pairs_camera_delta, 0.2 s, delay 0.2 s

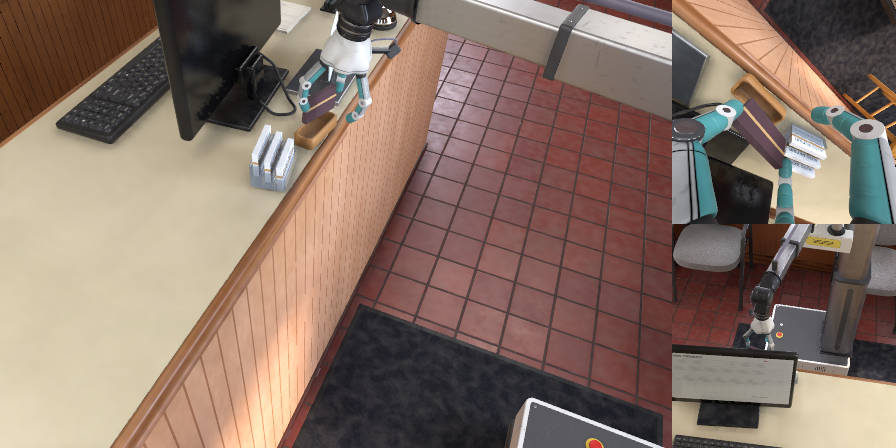R -5 -228 1057, -22 65 73, -18 71 -68, 89, tips 0 -59 146, 37 22 146, -47 29 147. Camera 733, 5 -68 -73

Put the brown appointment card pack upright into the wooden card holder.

position x=+0 y=-16 z=+19 rotation rx=+4.1 ry=-2.7 rz=-11.1 grip=-20 thumb thumb_x=+0 thumb_y=+11 thumb_z=+0 index index_x=-4 index_y=-2 index_z=+0 middle middle_x=+10 middle_y=-13 middle_z=-1
